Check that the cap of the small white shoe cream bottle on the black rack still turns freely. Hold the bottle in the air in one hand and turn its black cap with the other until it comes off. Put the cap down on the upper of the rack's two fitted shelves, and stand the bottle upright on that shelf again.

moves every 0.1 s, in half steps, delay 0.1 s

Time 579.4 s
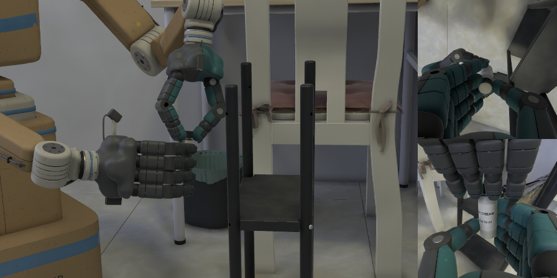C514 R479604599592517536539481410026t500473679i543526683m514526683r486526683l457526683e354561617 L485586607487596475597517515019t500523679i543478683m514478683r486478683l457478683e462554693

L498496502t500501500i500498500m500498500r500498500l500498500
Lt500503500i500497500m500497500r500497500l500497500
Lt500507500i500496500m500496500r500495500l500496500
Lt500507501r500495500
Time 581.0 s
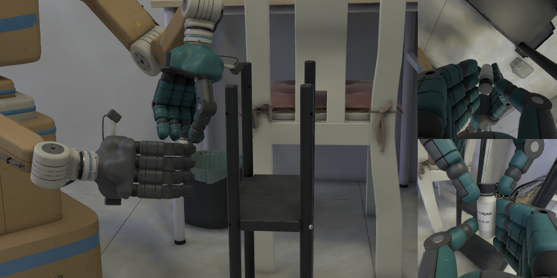C514 R479604599592516535538481410027t500472680i543524682m514524682r486524682l457524682e353561618 L485586607487596475551485415033t500530680i543472684m514472684r486472684l457472684e462554693

hold
Li500501500m500501500r500501500l500501500
Lt500495500i500506500m500506500r500506500l500506500
Lt500489500i500512500m500512500r500512500l500512500
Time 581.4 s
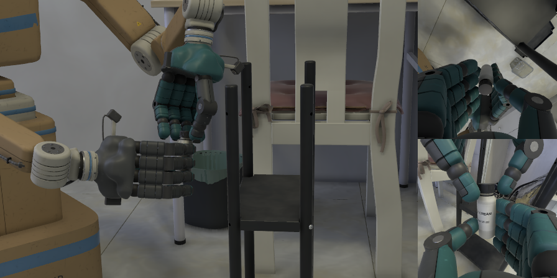C514 R479604599592516535538481410027t500472680i543524682m514524682r486524682l457524682e353561618 L485586606487596474551485416033t500530680i543472684m514472684r486472684l457472684e462554693

Lt500489500i500512500m500512500r500512500l500512500
Lt500501500i500499500m500499500r500499500l500499500
L500496500t500495497i500500498m500500498r500500498l500500498
Lt500484492i500505496m500505496r500505496l500505496
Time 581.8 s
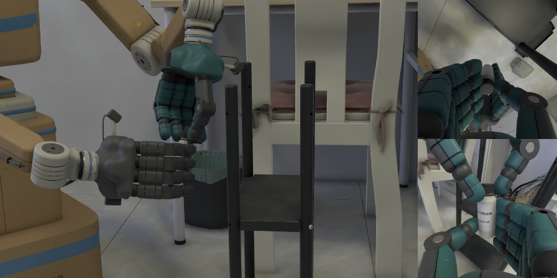C514 R479604599592517535538481409026t500472680i543524682m514524682r486524682l457524682e354561618 L485586607486596475551485416022t500526681i543478684m514478684r486478684l457478684e462554693

Lt500475489i500510496m500510496r500511496l500510496
Lt500478490
Lt500478491i500511497m500510497r500511497l500510497
Lm500511497
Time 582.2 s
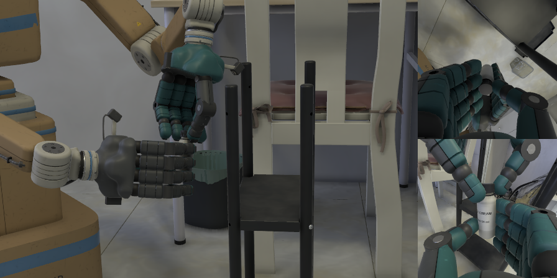C514 R479604600592517535538481410026t500472680i543524682m514524682r486524682l457524682e354561618 L485586607486596475552485416017t500521678i543479683m514479683r486479683l457479683e462554693

hold
Ll500510497
hold
L500494500502486502500
L500494502504464508500
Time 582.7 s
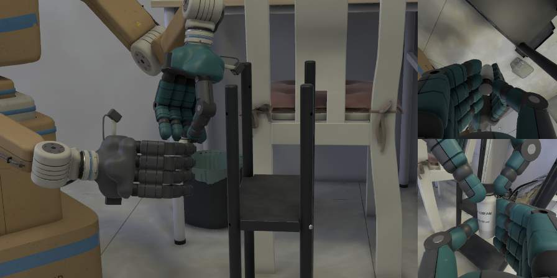C514 R479604600592517535538481410026t500472680i543524682m514524682r486524682l457524682e354561618 L485586607486596475553486416016t500522678i543480683m514480683r486479683l457480683e462554693

L500496502506454512500
L500496502506456510500
L500494500504464508500
L500494502504470508500
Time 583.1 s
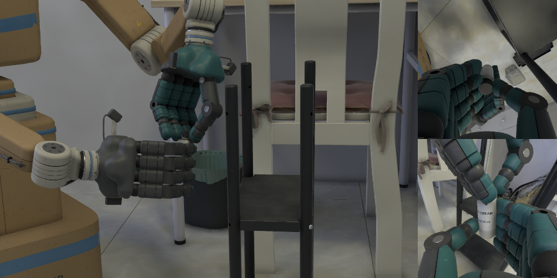C514 R479604600592517536539481410026t500473679i543525683m514525683r486525683l457525683e354561618 L485586607486596475578495437016t500521678i543480683m514480683r486480683l457480683e462554693

L502496502502476506500
L500496502502480504500
L500494502502484502500t500480491m500511495r500511496
L500494502502486502500
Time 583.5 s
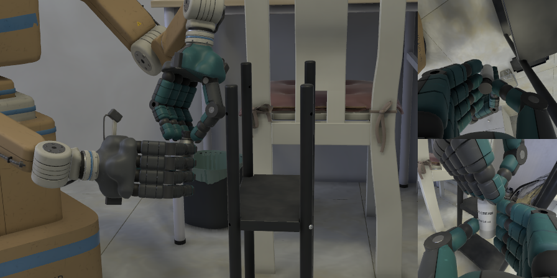C514 R479604600592517536539481410026t500473679i543525683m514525683r486525683l457525683e354561617 L485586607486596475586499448015t500521678i543480683m514480683r486480683l457480683e462554693

L500494502502488502500
L500496502500488502500
L500496502500488502500
L500494502502488502500
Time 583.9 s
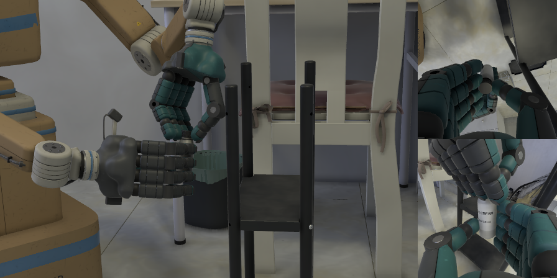C514 R479604600591517537539481410026t500473679i543525683m514525683r486525683l457525683e354561617 L485586607486596475589501454015t500521678i543480683m514480683r486480683l457480683e462554693

L500494502502488502500
L500496502500488502500
L500496502500488502500
L500494502502488502500
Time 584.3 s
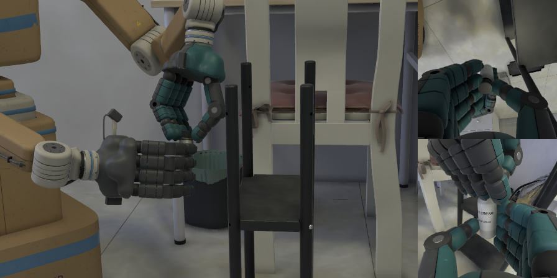C514 R479604600591517537540481410026t500473679i543525683m514525683r486525683l457525683e354561617 L486586607486596475592503460015t500521678i543480683m514480683r486480683l457480683e462554693

L500494502502488502500
L500496502502488502500t500480492m500512495
L500496502502486502500
L500494502500486502500
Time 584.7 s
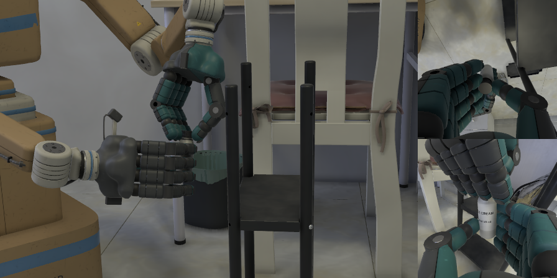C514 R479604600591517537540481410026t500473679i543525683m514525683r486526683l457525683e354561617 L486586607486596475594505466015t500521678i543480683m514480683r486480683l457480683e462554692

L500494502500486502500
L500496502502488504500
Rt500521494i500485495m500486495r500487496 L500496502502488504500
L500494502502486502500
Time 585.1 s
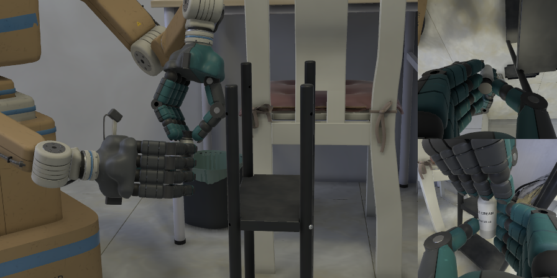C514 R479604600591517537540481410026t500473679i543525683m514525683r486526683l457525683e354561617 L486586607486596475596507472015t500521678i543480683m514480683r486480683l457480683e462553693

L500494502502486502500
L500494502500488502500
L500496502500488502500
L500496502502486502500
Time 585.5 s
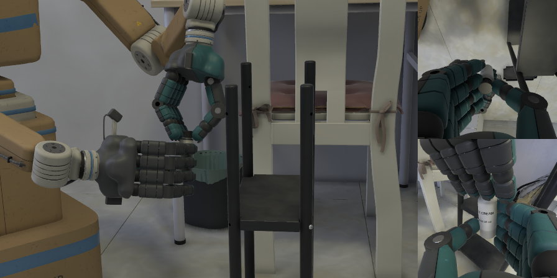C514 R479604600591517537540481410026t500473679i543526684m514526684r486526684l457526683e354561617 L486586607486596475597509479015t500521678i543480683m514480683r486480683l457480683e462553693

L500496502502486502500
L500494502502486502500t500481492m500513494
L502494504502488502500
L502494502500488502500
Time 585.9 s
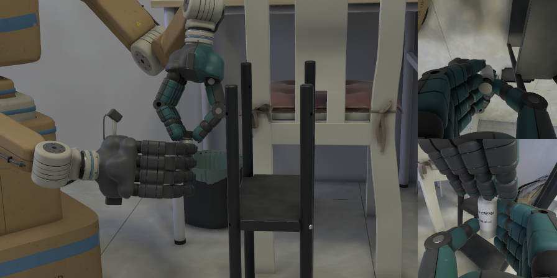C514 R479604600591517537540481410026t500474679i543526684m514526684r486526684l457526684e354561617 L486586607486596476598511485015t500521678i543480683m514480683r486480683l457480683e462553693

L500496502500486502500
L500496502502486502500
L500496502502486502500
L500494502502486502500
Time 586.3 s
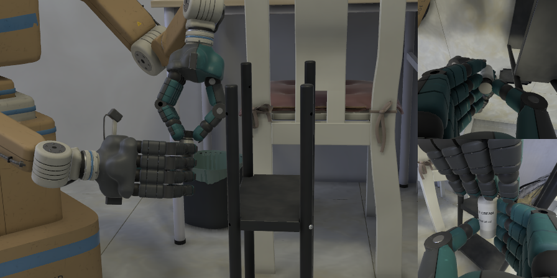C514 R479604600591517537540481410026t500474679i543526684m514526684r486526684l457526684e354561617 L486586607486596475599512491015t500521678i543480683m514480683r486480683l457480683e462553693

L500494502502486502500
L500494502502484504500
L500496504502482504500
L500496504502480504500
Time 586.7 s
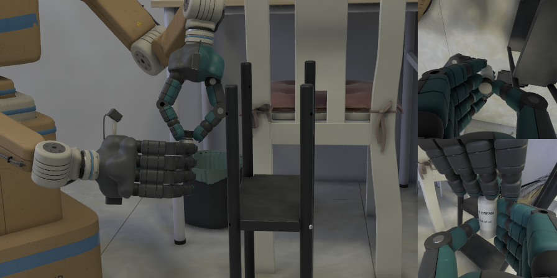C514 R479604600591517537540481410026t500474679i543526684m514526684r486526684l457526684e354561617 L486586607486596475599514500015t500521678i543480683m514480683r486480683l457480683e462553693

L500496502502476504500
L500494502504474506500
L500494502504480504500
L500496502502488502500t500481493m500514494
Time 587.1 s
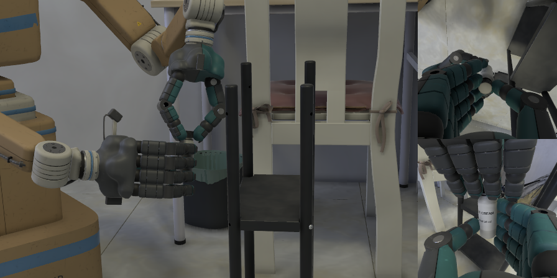C514 R479604600591517537540481410026t500474679i543526684m514526684r486526684l457526684e354561617 L486586607486596476597518515015t500521678i543480683m514480683r486480683l457480683e462553693

Rt500520494i500484493m500485494r500486495
L500494502500496500500
Lt500482493i500509497r500510497
Lt500491497i500504498m500507497r500505498l500504498
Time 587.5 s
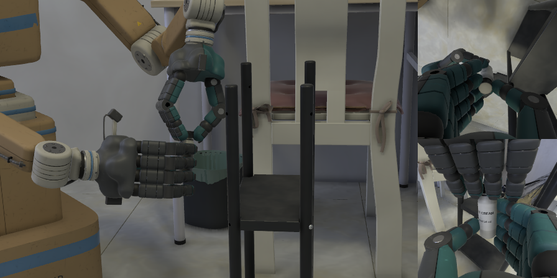C514 R479604600591517537540481410026t500473679i543526683m514526683r486526683l457526683e354561617 L486586607486596475597518515016t500521679i543480683m514480683r486480683l457480683e462553693

Lt500500499i500499500m500499500r500499500l500499500
L500496502t500501500
Lt500502500i500499500m500499500r500499500l500499500
Lt500502500i500498500m500499500r500498500l500499500
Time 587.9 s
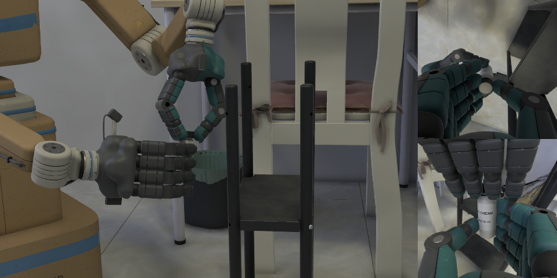C514 R479604600592517536539481410026t500472680i543524683m514524683r486524683l457524683e354561618 L486586607486596475597518516020t500523679i543478683m514478683r486478683l457478683e462553693

Rt500522492i500487494m500488495r500489496 Lt500503500i500497500m500497500r500497500l500497500
Lt500506501i500496500m500495500r500495500l500496500
Li500496500r500494500l500496500
Lt500505501r500495500
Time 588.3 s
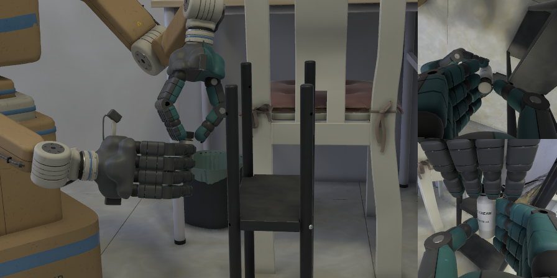C514 R479604599592517535538481410026t500471680i543524682m514524682r486524682l457523682e353561618 L486586607486596475597518517028t500527679i543473683m514473683r486473683l457473683e462553693

Lr500498500
L498496500496528492500
L498496500490570482500
L498494498486596476500
